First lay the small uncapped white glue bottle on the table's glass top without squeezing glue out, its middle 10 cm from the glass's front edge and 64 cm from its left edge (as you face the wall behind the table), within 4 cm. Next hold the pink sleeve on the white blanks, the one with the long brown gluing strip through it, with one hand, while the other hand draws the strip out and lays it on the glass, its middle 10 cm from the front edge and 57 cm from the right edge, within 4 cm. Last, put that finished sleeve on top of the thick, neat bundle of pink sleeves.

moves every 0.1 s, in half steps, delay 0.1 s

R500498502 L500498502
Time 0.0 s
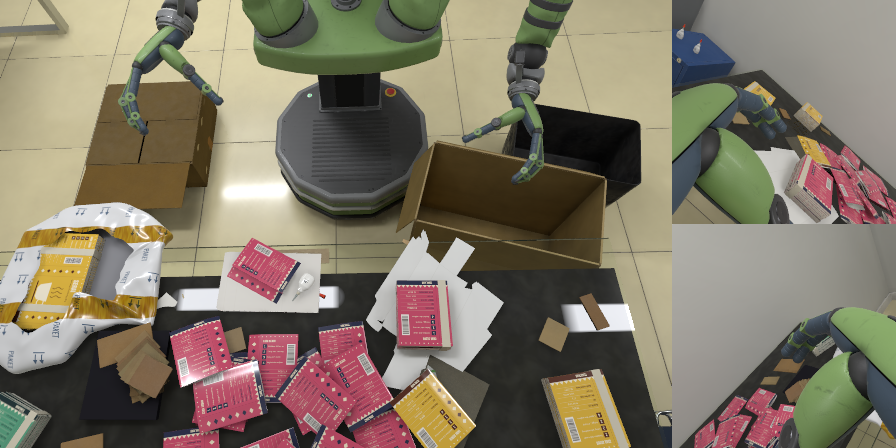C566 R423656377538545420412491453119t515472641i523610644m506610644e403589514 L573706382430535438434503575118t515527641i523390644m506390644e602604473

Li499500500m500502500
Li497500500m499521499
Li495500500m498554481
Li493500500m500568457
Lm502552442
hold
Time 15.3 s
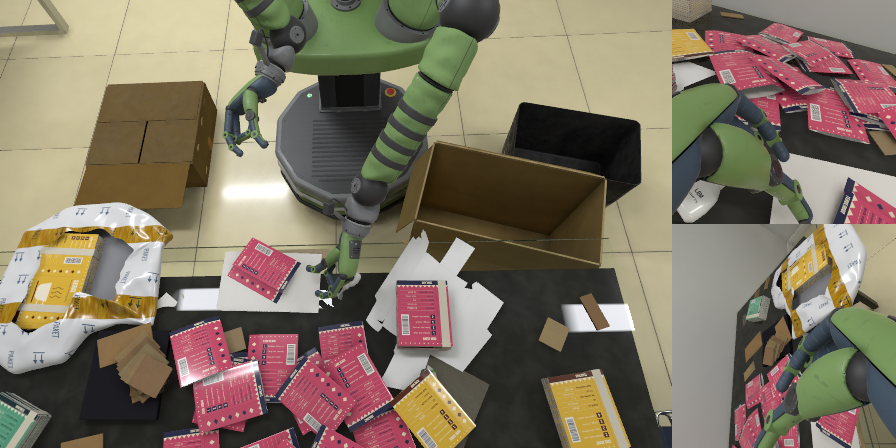C566 R448685378510512401411546496028t516506646i515564644m506534581e415595465 L475747329433573483472497596027t516490646i515428644m507467580e552644419

R558562504489530463500t499511500 L460498495498550502500
R558560504489530463500t499502500i500496499m500499499 L460498495498550502500
R558560504489528463500t499501500i499500500m500499500 L460498495498548504500
R558560504489528463500t499504500 L460498495500548504500
R558560502489528463500i500498499m501499499 L458498495500548504500
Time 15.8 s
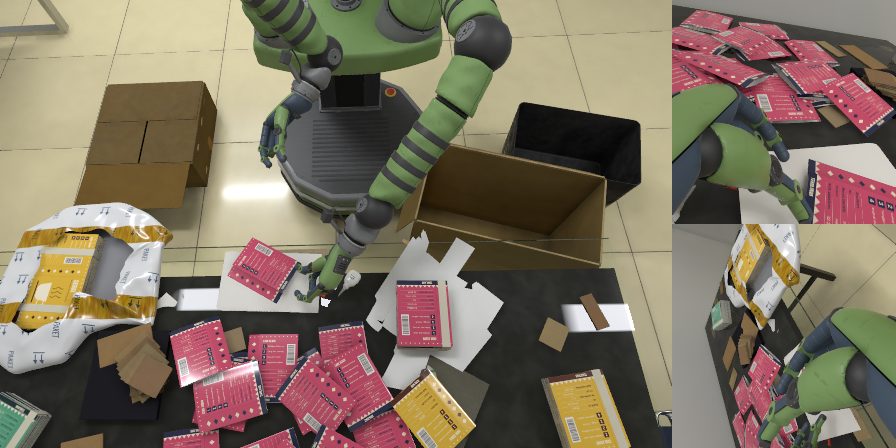C566 R459697378492505400427568509020t516513646i515561644m506535580e428605447 L466747329431572507507497600027t516490646i515428644m507467580e560658414

R556560502489530465500t499502500i500501500m501499501 L458498495498550504500
R558560502489530463500t499501500i500499500 L460506495498546502500
R558560502489530463500t499503501i500498500m500498498 L468520496498538502500
R558558502489528463500t498502500i500501500m500498500 L476534500500526502500m500500501
R556558500489528463500t498502500i500499500e541560455 L486544503
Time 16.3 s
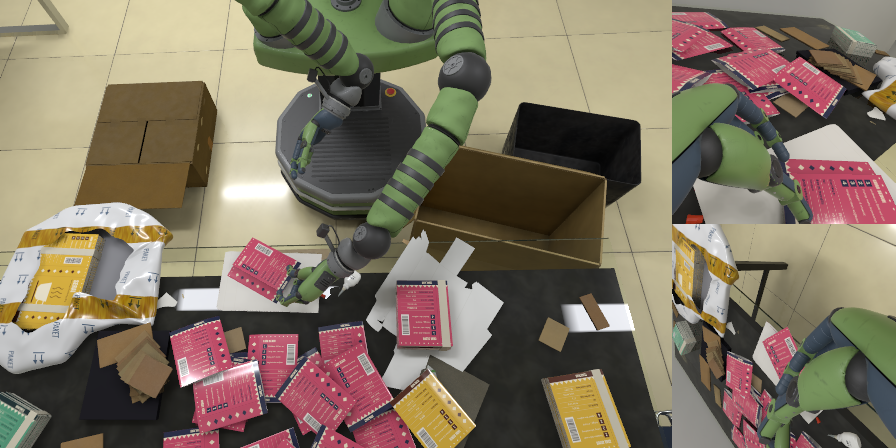C566 R470710378471502404450585517016t517517647i515560643m506535580e440617435 L458749328435571528538498592027t516490646i515428644m507467580e555677411

R556558500489528463500t498503500i500498500m500499498 L494538502
R556558500489530463500m500500496 L498524502
R556558500489530463500i500498499
R558556502489528463500t499498499i500503500m500499502
R556558500489528463500t499501499m500499502
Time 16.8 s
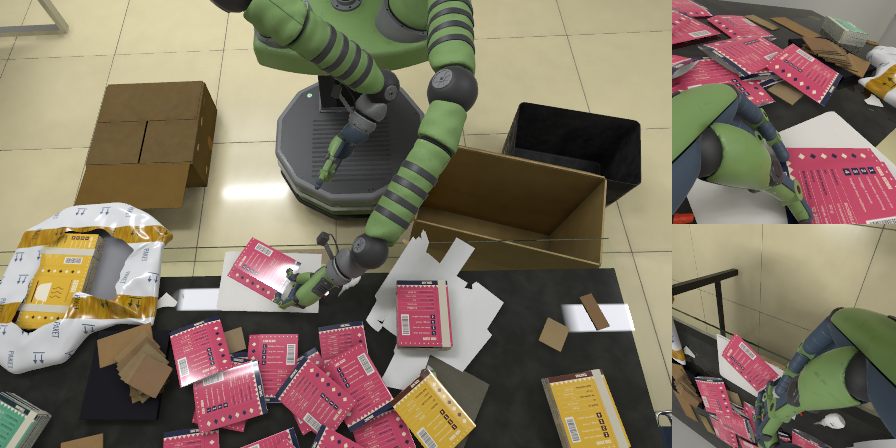C566 R481723378452505412478596517014t516519647i515559643m506535578e449628427 L457755329436570531542498591028t516490646i515428644m506467580e551686411

R556560498489528463500
R547574491489526465500
R534594477492522471500t499501500
R518610465494516478500
R501618456e514594465
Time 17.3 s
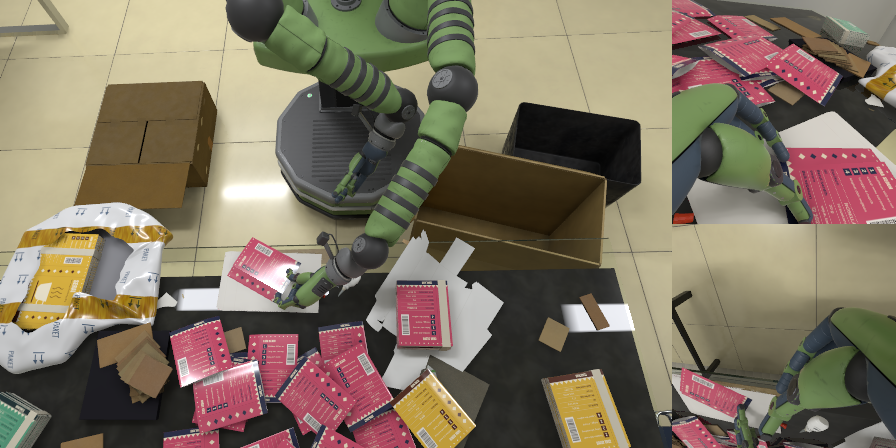C566 R490738377439512422505599512015t516519647i515562643m506535580e456640421 L457755328436570531542498591028t516490646i515428644m506467580e551686411

R489606459e508584471
R486584467e502570478
R490556479
R493530488
hold
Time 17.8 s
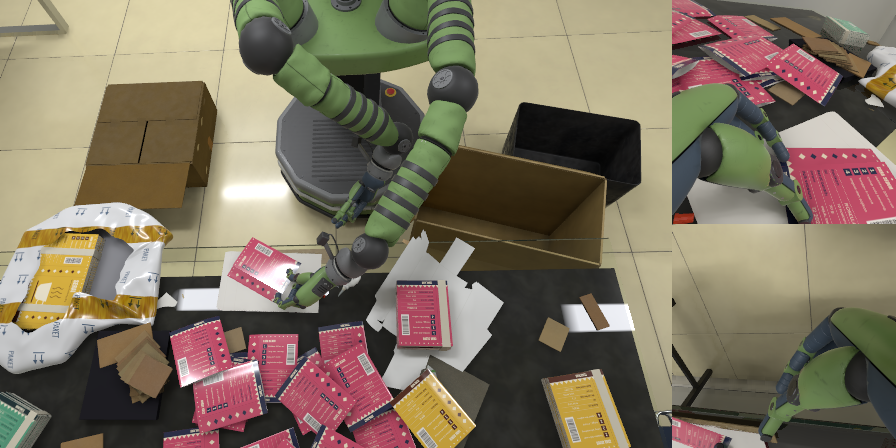C566 R488757369437514424509599511016t516518647i515562643m506535580e459656416 L457755328436570531542498591028t516490646i515428644m506467580e551686411

Rm500499501
Rt499501499
R500498502
hold
hold
R500496502m500499501 L498498502
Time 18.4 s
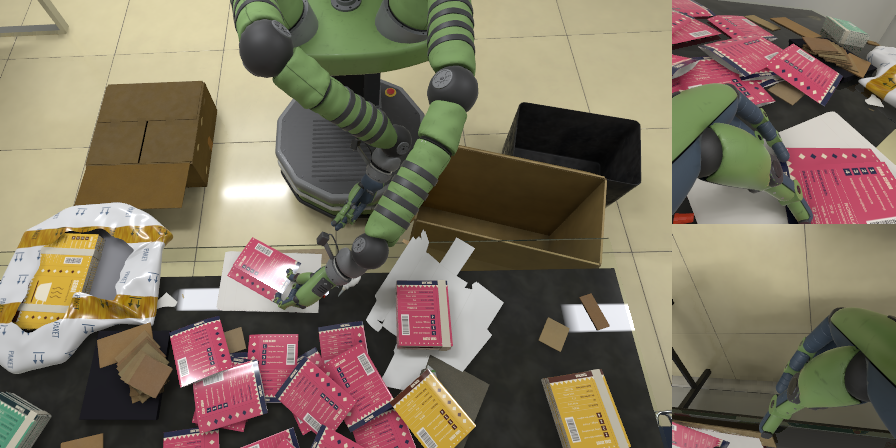C566 R488758369437514423509599511013t516521647i515562643m506535580e458657416 L457755328436570531542498591028t516490646i515428644m506467580e551686411

R500496504
hold
hold
Rm500499501
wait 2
L498500504
L498504504
L500508502
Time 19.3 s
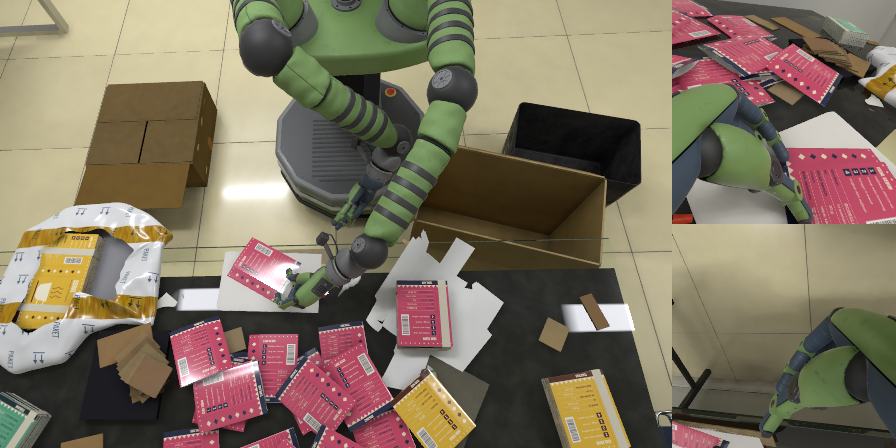C566 R488758369437514423509599511013t516521647i515562643m506535581e458657416 L457755329436570531542498591028t516490646i515428644m506467580e551686411

L500510502
Rm500499501 L499512508
L497512518t498501500
R500498500 L496512526t497501500
L494510534500502498500t497502500i499499500
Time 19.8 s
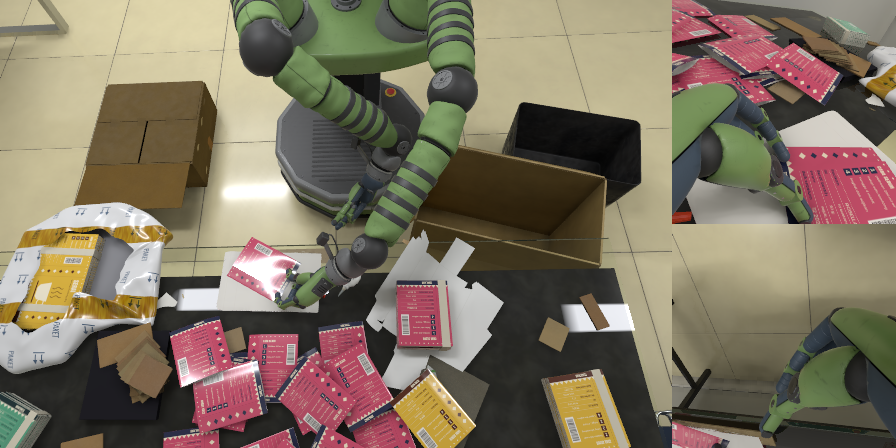C566 R488758369437514423509599511012t516521647i515562643m506534581e458657416 L457756329436570531541498591028t517490646i516428644m506467580e551686411

L495510536t496502499
L495510538
L495510538
L493510539t495502499
L494510532
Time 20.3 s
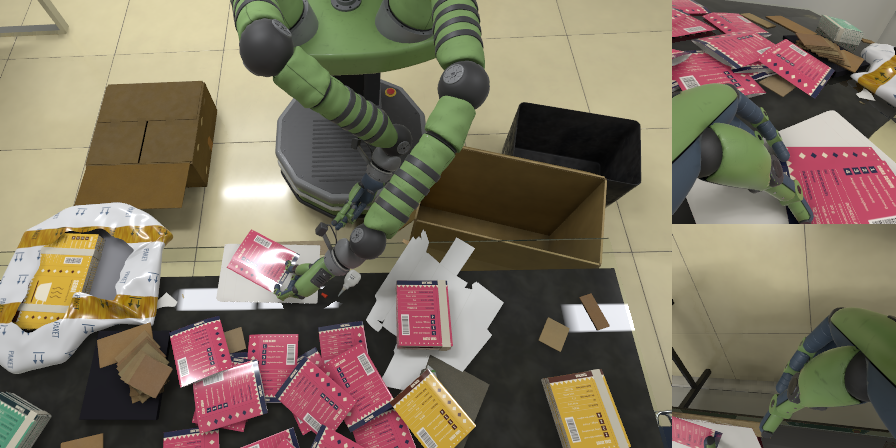C566 R488758369437514423509599511012t516521647i515562643m506534581e458657416 L456756335436570530542499591028t517490646i516428643m506467580e556682411

L496510522t494503499
L497510514i498499501
Rt499497498
Rm500500501 Lt494503499
hold
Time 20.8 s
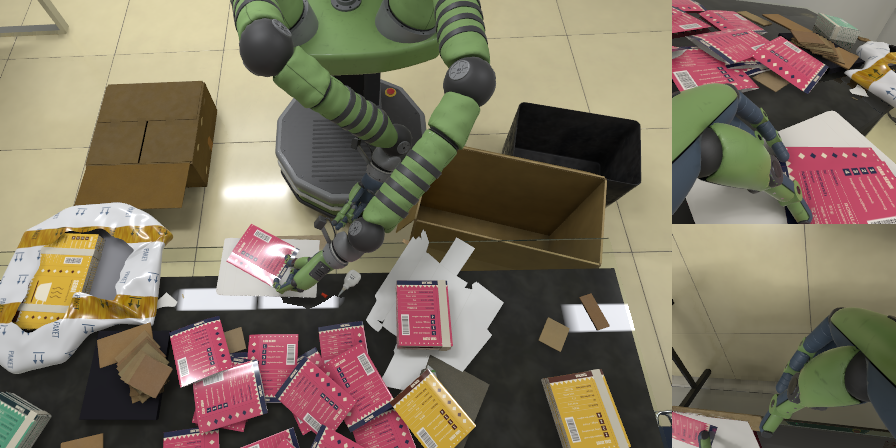C566 R488758369437514423509599511011t516522647i515562643m506534581e458657416 L455756338436570531542499591028t516490646i515428644m506467580e558680411

R496498500 Lt494503499
R489498491
R478500477 Lt494504499
R470500466 Li500498500
R465500462498502500500
R467500464 L501510508
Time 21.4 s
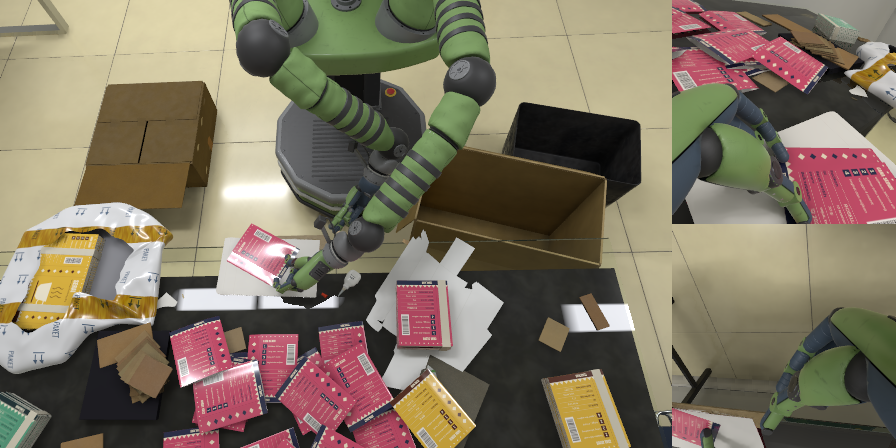C566 R486758366437514423509599511010t517524647i515562643m506535582e456657415 L455756338436570531542499591028t515491646i515428644m506467580e558680411

R472500468
R480500477
Rt499495498 Li500497501
hold
hold
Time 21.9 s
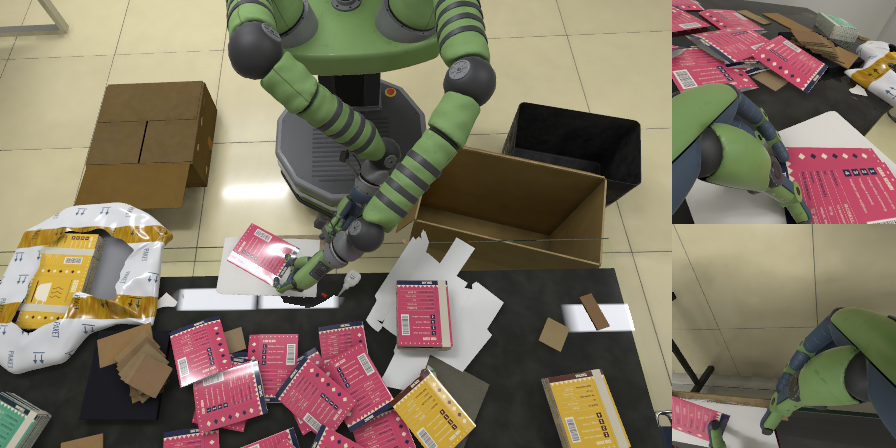C566 R481758360437513424509599510010t517524647i515562643m506535582e453657415 L455756338436570531542498591028t515491646i515428643m506467580e558680411

hold
Rt499505498i500496500
Li499497501
Rt499505498i500496500
Rt499505498i500495500 Lt493504499
Rt498498498
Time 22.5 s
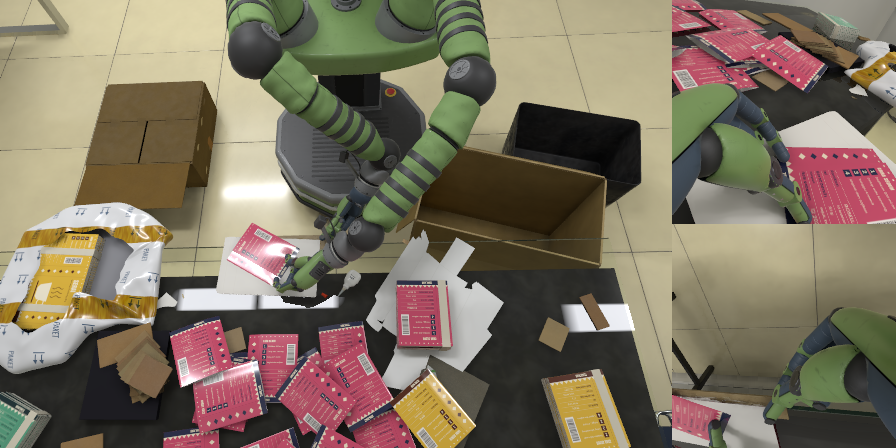C566 R480758360437513424509599510000t517533646i515559644m506535582e453657415 L455756338436570531542498591028t515491646i515428644m506467580e558680411

Rt498497499i500495500
Ri500495500 Li499496501
Ri499495500m500499500
Rt498496500i499495500 Lt493505498
Ri500495500
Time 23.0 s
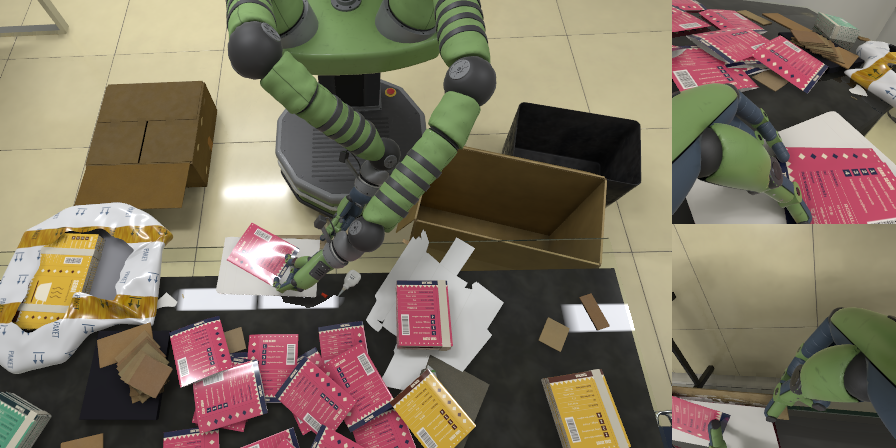C566 R481758360437513424509599510000t517535646i515552644m506534582e453657415 L455756338436570531542498591028t515491646i515428644m506467580e558680411

Rt499506499i501496498m500500498
Rt500514499i502492496m501500496
Rt500519498i502488494
Ri502486494m501500496
Rm500500496 Li500495500
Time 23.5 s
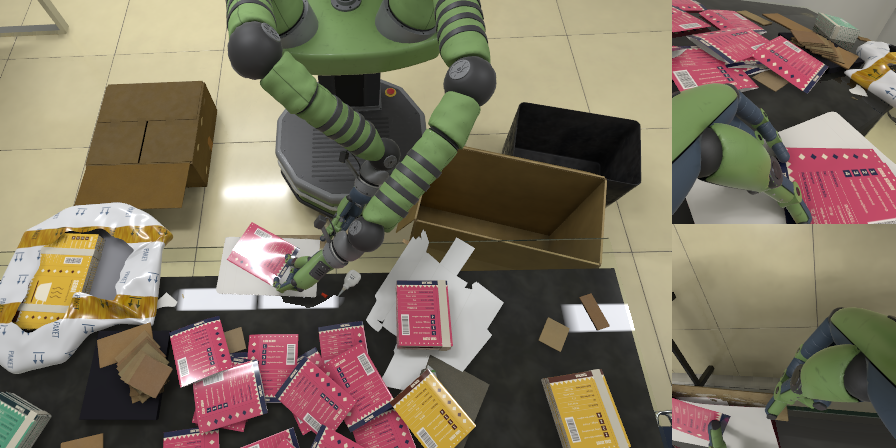C566 R480758360437513424509599510000t517538646i516551644m507534581e453657415 L455756338436570531542498591028t515491646i515428644m506467580e559680411

Rm500500496
Rm500500496
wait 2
R503498518
R510498533m500500496
R516498549500498498500
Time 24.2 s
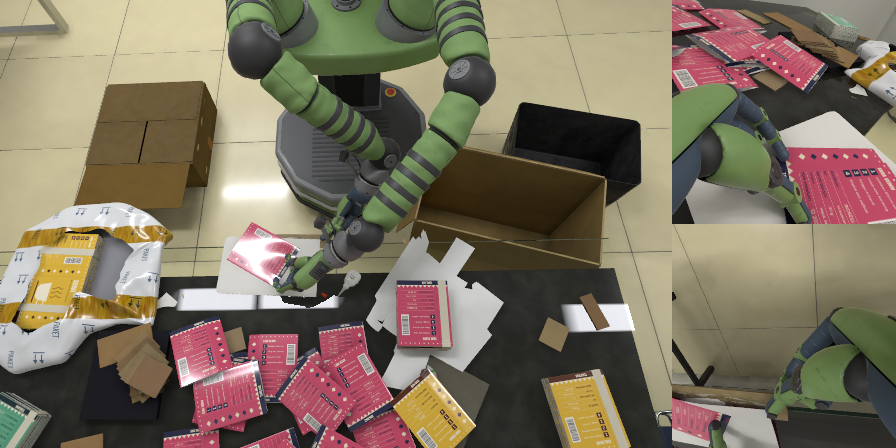C566 R481758361437514424509599510000t517538646i516551644m506534579e453657415 L455756338436570531542498591029t515491646i515427643m506467580e558680411

R518498555 L498508504
R518498557 Li499497501
R518498557m501500496
R516498553
R515498547 L500510506
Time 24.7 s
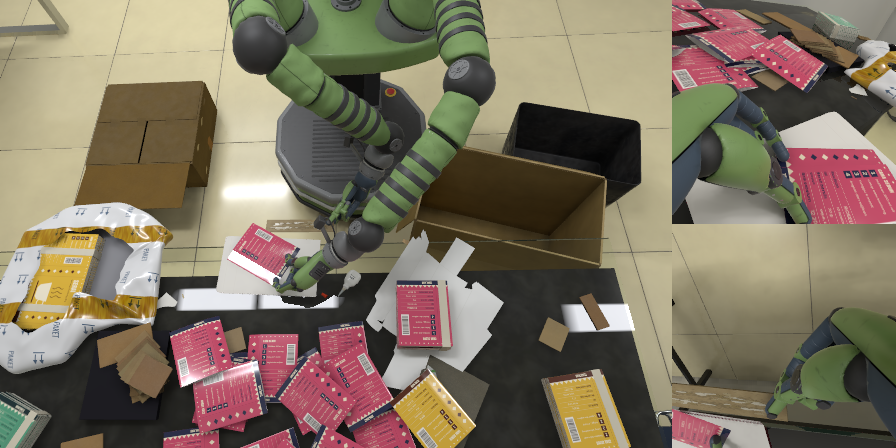C566 R484758372438514423509599511000t517538646i516551644m507534577e456655416 L455756338436570531542498591030t515492646i515427644m506467580e558680411

R510498533 Lt494503498
Li499497501
L500508504
hold
hold
R494478502500498500500
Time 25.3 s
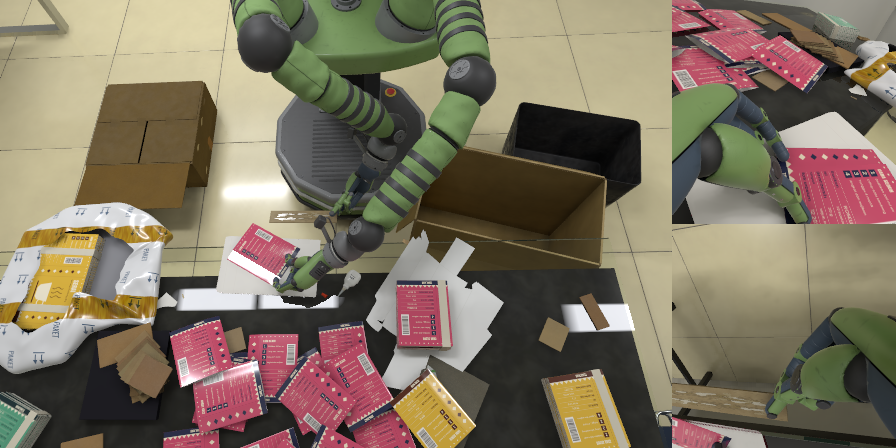C566 R486758377438514423509599510000t517538646i516551644m507534577e458655416 L455756338436570531542498591029t515491646i515427644m506467580e558680411

R488456503500494500500
R472434502502488502500 Li499498501
R456428501502480502500
R433444495502470502500
R413466490502462502500e399442515
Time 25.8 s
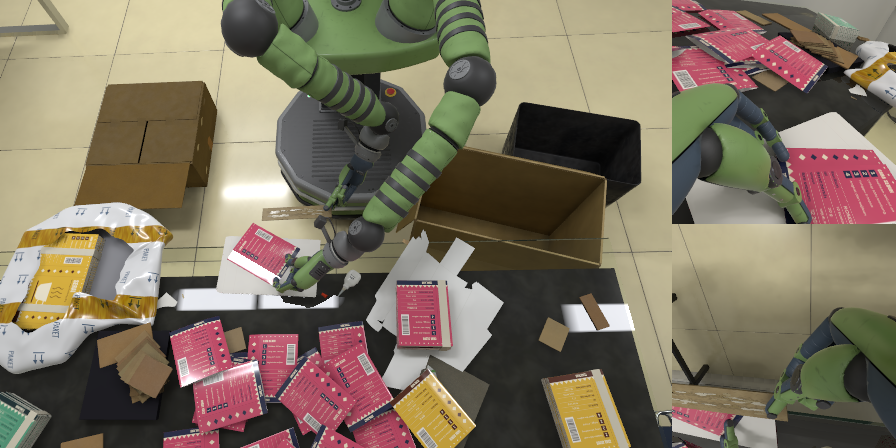C566 R482748377444514419508599512000t517538646i516551644m507534577e452646418 L455756338436570531542498591029t515491646i515427644m506467580e558680411

R399486485504456504500
R395496483504454504500 Li500498500
R395498483504452504500
R395500483504452504500
R393498484504452504500
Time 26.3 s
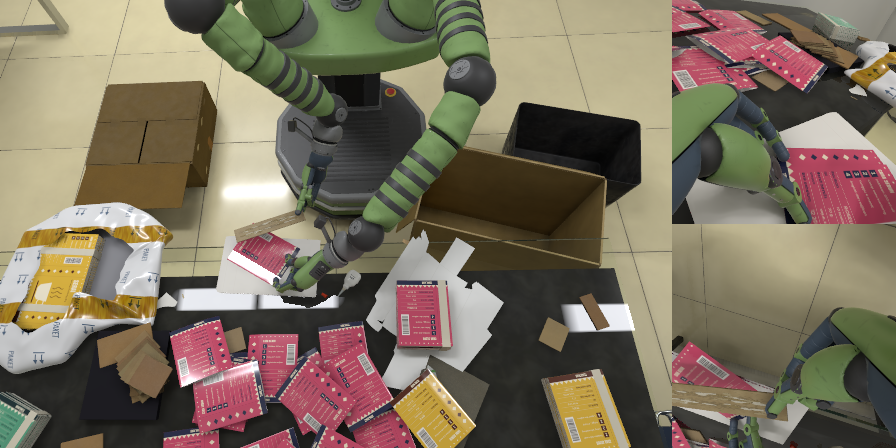C566 R463746372471516405502599516000t517538646i516551644m507534577e430635422 L455756338436570531542498591029t515491646i515427644m506467580e559680411

R392498482504452504500
R392498482504452504500
R392498480504452504500 Lt495503499i499499500
R392498480504452504500
R394498477504450504500
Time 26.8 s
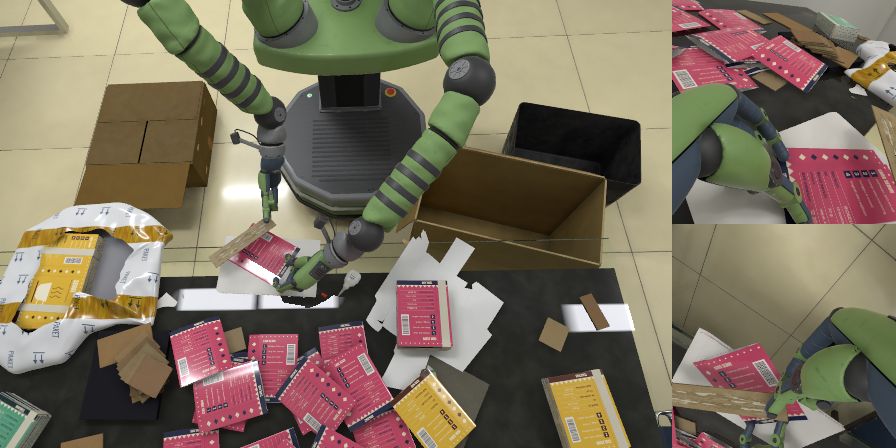C566 R443746368504518402493598518000t517538646i516551644m507534577e405628432 L455756338436570531542498591029t515492646i515427644m506467580e558680411

R394498477504450504500
R394498477504450504500
R394498477504450504500
R394498477504450504500 Lt495502499
R392498476504452504500
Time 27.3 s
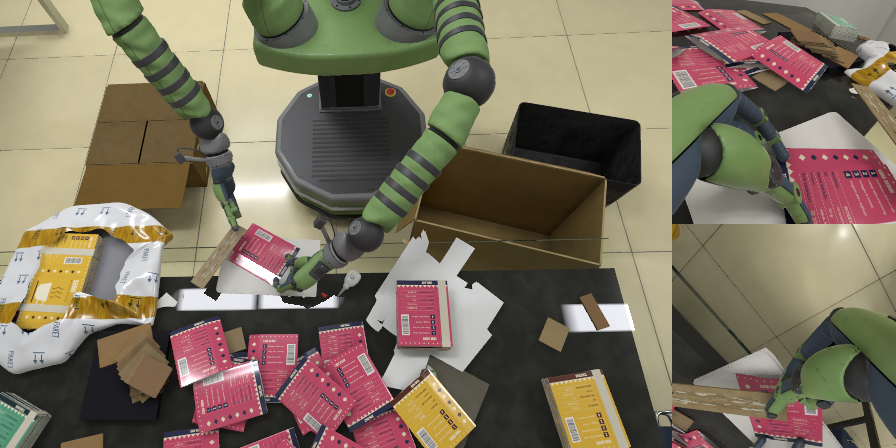C566 R424746363537522410485597518000t517538646i516551644m507534577e382627446 L455756338436570531542498591030t515492646i515428644m506467580e558680411

R394500475504452504500 Lt495501499
R402512479502456504500m500500496
R417526482502464504500
R443540490500476502500
R472548494
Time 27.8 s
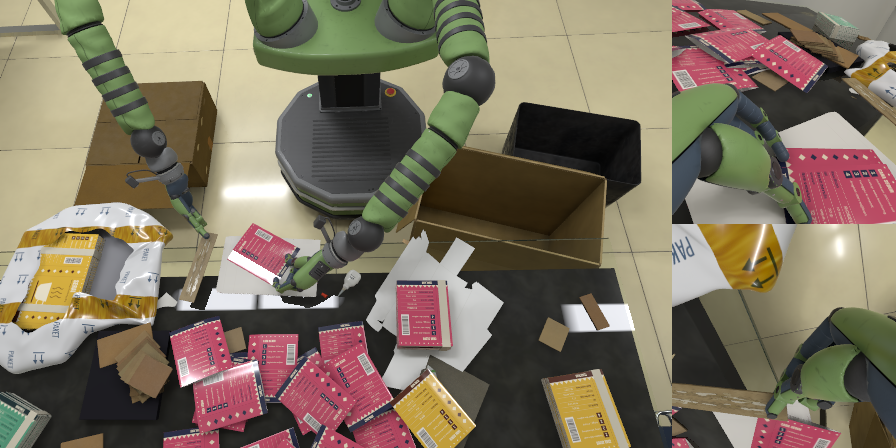C566 R405749359562526426478596515000t517538646i516551644m507534576e359641461 L455756338436570531542498591030t515492646i515427644m506467580e558680411

R490548499
R498544500 Lt495501499
R500530502
hold
Lt495500499i500498501
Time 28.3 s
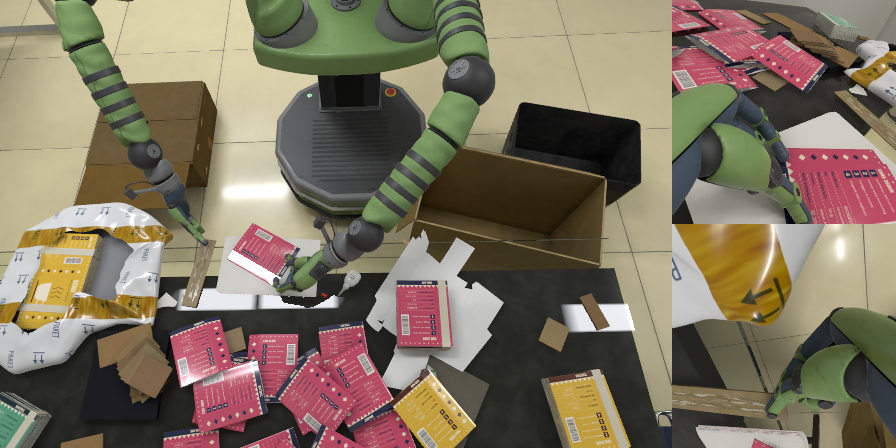C566 R403758358565525428477596514000t517538646i516551644m507534575e354652461 L455756338436570531542498591030t515492646i515427644m506467580e558680411

hold
hold
Li500499500
hold
R504498500
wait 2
Lt496501499i499500500
